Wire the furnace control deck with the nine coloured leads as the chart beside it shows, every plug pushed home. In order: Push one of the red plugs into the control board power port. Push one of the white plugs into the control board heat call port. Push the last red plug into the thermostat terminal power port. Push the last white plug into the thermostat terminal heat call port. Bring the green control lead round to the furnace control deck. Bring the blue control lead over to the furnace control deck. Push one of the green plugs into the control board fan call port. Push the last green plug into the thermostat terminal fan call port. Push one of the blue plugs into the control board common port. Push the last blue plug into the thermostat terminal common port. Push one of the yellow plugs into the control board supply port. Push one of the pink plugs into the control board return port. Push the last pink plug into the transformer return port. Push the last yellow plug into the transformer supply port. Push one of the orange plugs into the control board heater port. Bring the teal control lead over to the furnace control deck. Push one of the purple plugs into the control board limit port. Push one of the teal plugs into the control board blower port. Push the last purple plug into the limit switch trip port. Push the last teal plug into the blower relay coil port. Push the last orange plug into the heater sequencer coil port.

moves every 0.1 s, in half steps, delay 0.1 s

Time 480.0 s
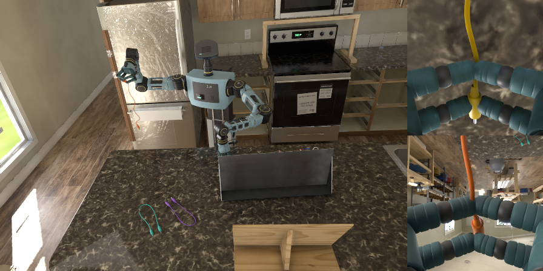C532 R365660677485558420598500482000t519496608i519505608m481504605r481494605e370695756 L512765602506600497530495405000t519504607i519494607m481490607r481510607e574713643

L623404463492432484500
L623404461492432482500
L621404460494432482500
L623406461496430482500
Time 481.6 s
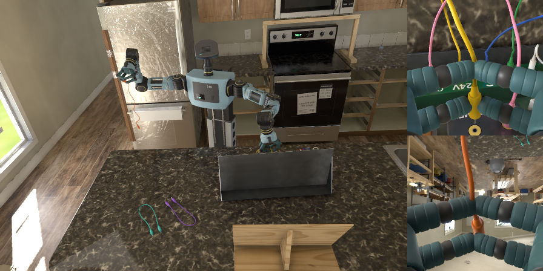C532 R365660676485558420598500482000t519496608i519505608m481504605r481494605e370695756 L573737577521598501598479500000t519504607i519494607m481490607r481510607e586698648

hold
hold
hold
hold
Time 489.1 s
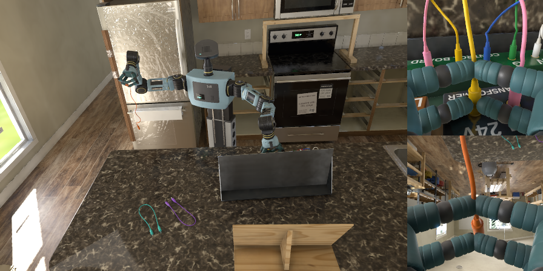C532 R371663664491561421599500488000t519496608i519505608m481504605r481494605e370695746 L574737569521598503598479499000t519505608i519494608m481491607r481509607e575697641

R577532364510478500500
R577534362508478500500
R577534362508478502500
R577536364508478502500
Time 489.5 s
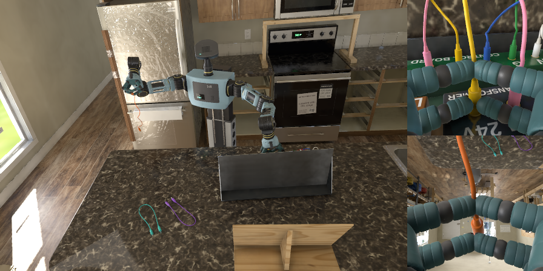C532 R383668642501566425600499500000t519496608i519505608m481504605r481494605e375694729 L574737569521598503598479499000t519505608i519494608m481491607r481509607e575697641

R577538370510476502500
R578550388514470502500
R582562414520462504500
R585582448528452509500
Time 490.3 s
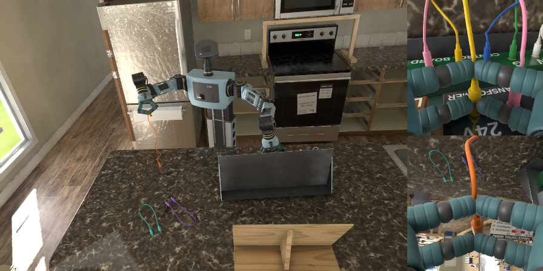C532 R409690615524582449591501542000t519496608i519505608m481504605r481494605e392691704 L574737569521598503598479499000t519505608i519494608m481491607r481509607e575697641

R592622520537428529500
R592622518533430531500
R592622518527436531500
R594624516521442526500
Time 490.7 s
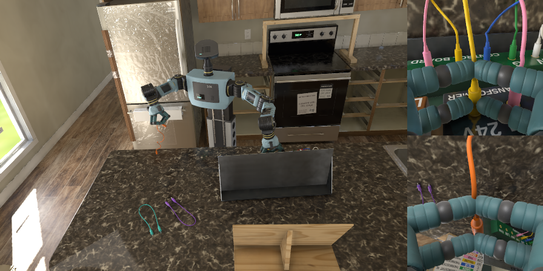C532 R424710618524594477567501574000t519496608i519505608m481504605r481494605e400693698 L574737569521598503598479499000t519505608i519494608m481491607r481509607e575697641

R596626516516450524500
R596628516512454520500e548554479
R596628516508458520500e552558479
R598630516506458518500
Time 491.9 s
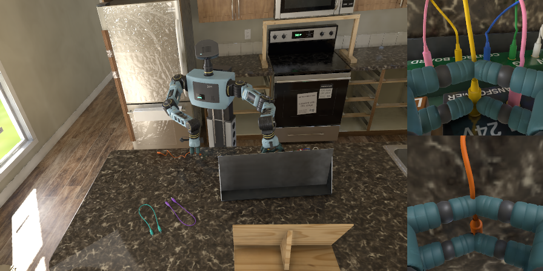C532 R466769624497600501504499600000t519496608i519505608m481504605r481494605e427714689 L574737569521598503598479499000t519505608i519494608m481491607r481509607e575697641

R506550502498498500500
R500538504
R500526502
hold
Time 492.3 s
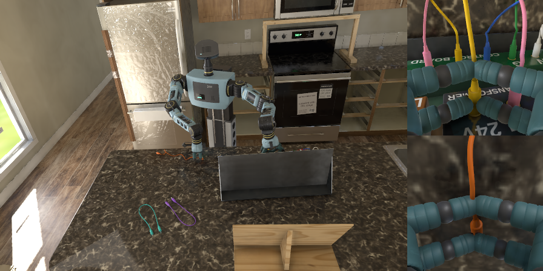C532 R467778624496600500501500600000t519496608i519505608m481504605r481494605e430717689 L574737569521598503598479499000t519505608i519494608m481491607r481509607e575697641

R500506502
Rm500486488
Rt500511491i500484485m500489491r500511491
Rt500509494i500487490m500493495r500508495
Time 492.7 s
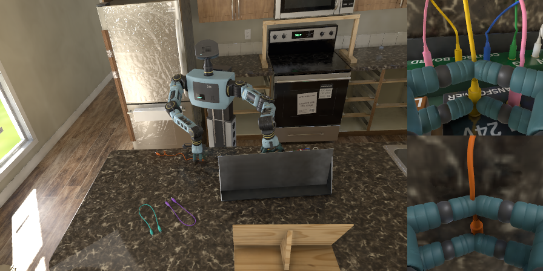C532 R467780624497600500501500600000t519496608i519505608m481504605r481494605e430718690 L574737569521598503598479499000t519505608i519494608m481491607r481509607e575697641

Rt500506496i500491493m500496498r500504498
Rr500505497
Rt500507495i500490492
Rm500495497
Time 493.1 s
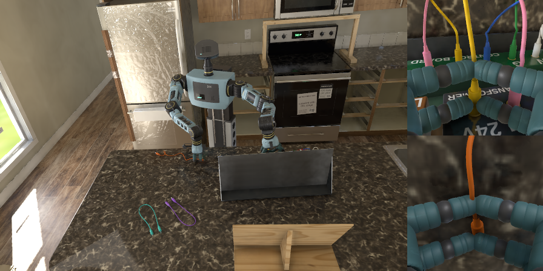C532 R467780624497600500501500600000t519495608i519506609m481504606r481493606e430718690 L574737569521598503598479499000t519505608i519494608m481491607r481509607e575697641

Rt500500498i500497496m500501500r500500499
Rt500488501i500510500m500512503r500489503
Rt500483501i500519501m500520504r500482504
Rt500481502i500520502m500521505r500483504
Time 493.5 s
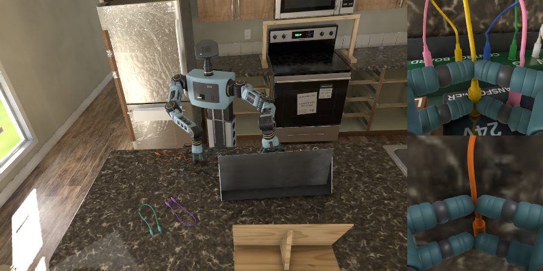C532 R467780624497600500502500600005t519489609i519510609m481509606r481489607e430718690 L574737569521598503598479499000t519505608i519494608m481491607r481509607e575697641

Ri500514501m500515503
Rt500494501i500506501m500507501
Rm500502500
hold
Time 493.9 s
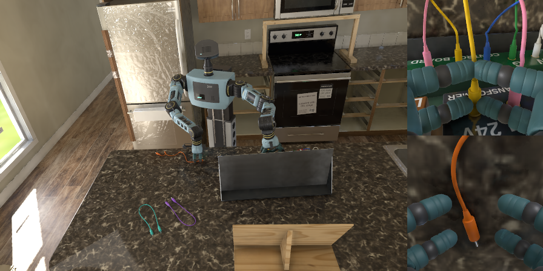C532 R467780624497600500502500600036t519474611i519526610m481526610r481475610e430718690 L574737569521598503598479499000t519505608i519494608m481491607r481509607e575697641

Rr500499500
hold
hold
hold
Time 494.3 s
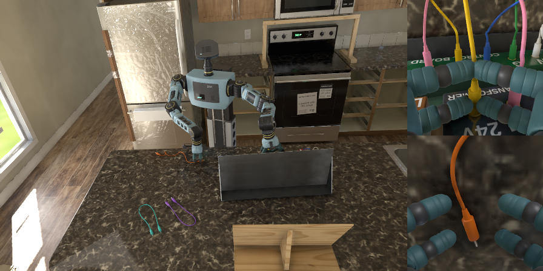C532 R467780624497600500501500600036t519474611i519526611m481526610r481474610e430718690 L574737569521598503598479499000t519505608i519494608m481491607r481509607e575697641

hold
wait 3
R498494502
R496488504
R484476510500496500500
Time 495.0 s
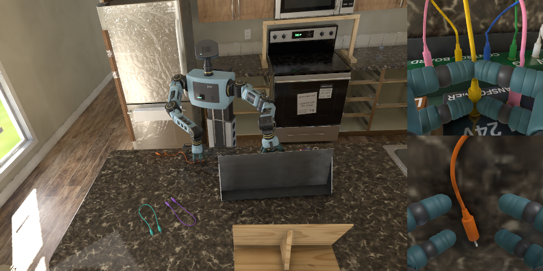C532 R467779624497600500501500600036t519474611i519526611m481526610r481474610e430718690 L574737569521598503598479499000t519505608i519494608m481491607r481509607e575697641

R466466517500494500500
R437454531500488500500
R409448542500482500500
R385448554502478500500
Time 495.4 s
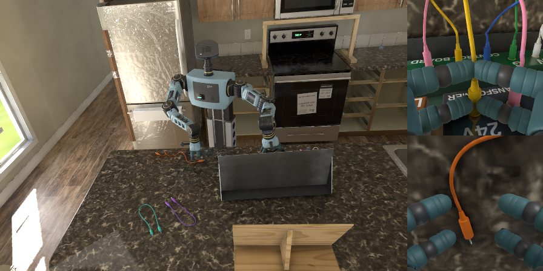C532 R463775626497600499499500600036t519474611i519526611m481526610r481474610e423717691 L574737569521598503598479499000t519505608i519494608m481491607r481509607e575697641

R369452561502474498500e375496557
R359454567502474498500e379496568
R355456569502472498500
R353456569502472500500
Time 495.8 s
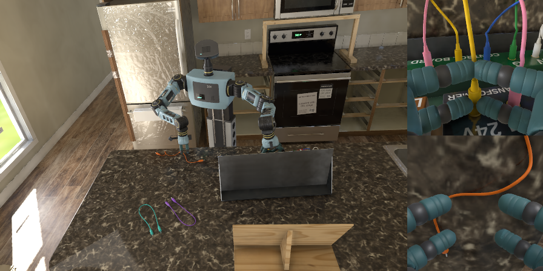C532 R444767634498600499486501599036t519474611i519526611m481526610r481474610e403716699 L574737569521598503598479499000t519505608i519494608m481491607r481509607e575697641

R353456569504472500500
R355456569504472500500
R355456569504472500500
R355456569502472500500
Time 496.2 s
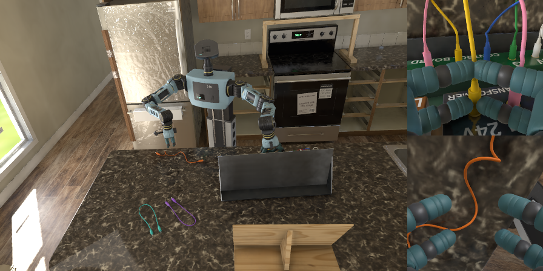C532 R420760645498600498471501596036t519474611i519526611m481526610r481474610e386714713 L574737569521598503598479499000t519505608i519494608m481491607r481509607e575697641

R355456569502472500500
R355456569502472500500
R357456569502472500500
R357456569502472500500
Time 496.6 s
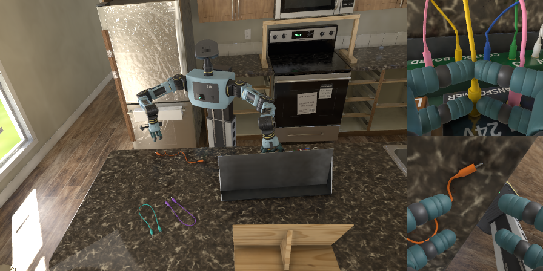C532 R397753655499600499456501590036t519474611i519526611m481526610r481474610e376709729 L574737569521598503598479499000t519505608i519494608m481491607r481509607e575697641

R357456569502472500500
R357456567502472500500
R357456569502472500500
R359456569502472500500
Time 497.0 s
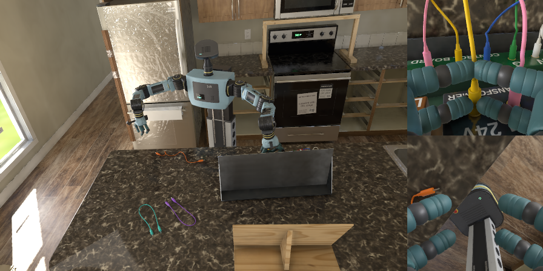C532 R374746666500600499443501582036t519474611i519526611m481526610r481474610e371705742 L574737569521598503598479499000t519505608i519494608m481491607r481509607e575697641

R361456569502472500500
R369458565502474502500
R381462560500478502500
R405470548500482502500
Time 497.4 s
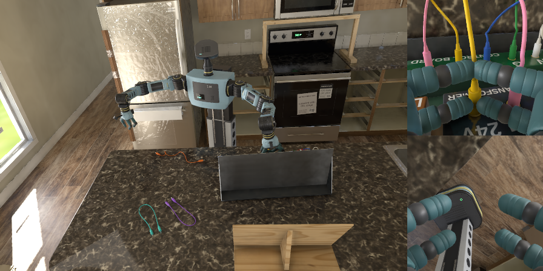C532 R352739677501600500431501572036t519474611i519526611m481526610r481474610e370701749 L574737569521598503598479499000t519505608i519494608m481491607r481509607e575697641

R429478537500486502500
R460486521
hold
R494498504
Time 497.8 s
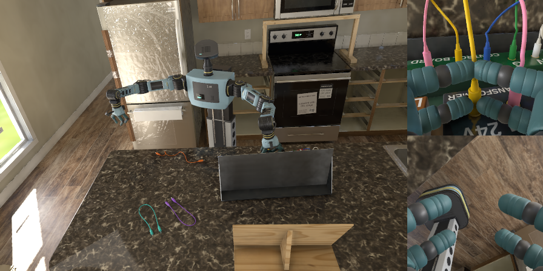C532 R339735683500600499425501566036t519474611i519526611m481526610r481474610e370699751 L574737569521598503598479499000t519505608i519494608m481491607r481509607e575697641

hold
hold
hold
L502500502500500500500
hold
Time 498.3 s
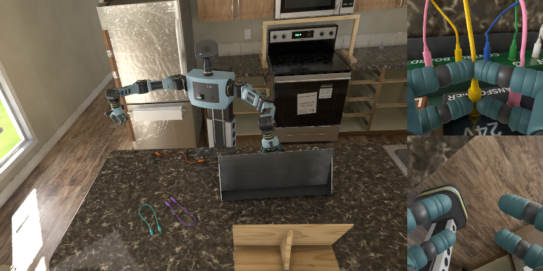C532 R338735683500600500424500565036t519474611i519526611m481526610r481474610e370699751 L574737569521598503598479499000t519505608i519494608m481491607r481509607e575697641

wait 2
Lt500488489i500518482m500516485r500484485
L500504504t500498495i500507491m500507493r500493493
L500504504502500500500t500513501i500490500m500492501r500508501
Lt500520502i500481502m500484503r500517503
Lt500519503i500478504m500481504r500519504
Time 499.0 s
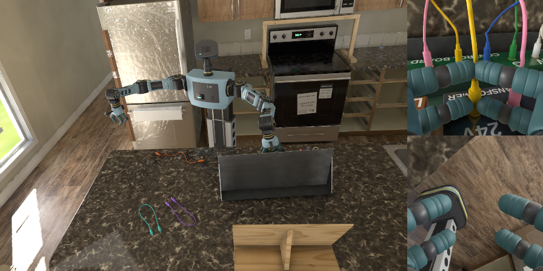C532 R338735683500600500424500565036t519474611i519526611m481526610r481474610e370699751 L574737569521598503598479499000t519507607i519493606m481490606r481510606e575697641

Li500486503m500486503
Lm500494501r500506501
Lr500501500
Lm500500501
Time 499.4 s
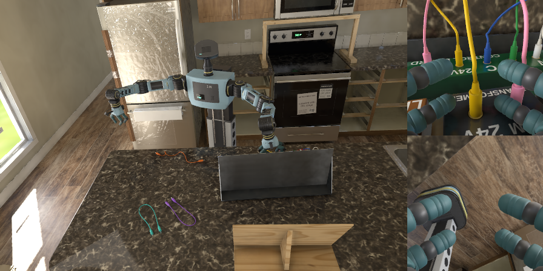C532 R338735683500600500424500565036t519474611i519526611m481526610r481474610e370699751 L574738569522598504598479499035t519526610i519474610m481474610r481526610e575697641

hold
L500496504
L500490508
L498478518
L493462534500498500500m500500499
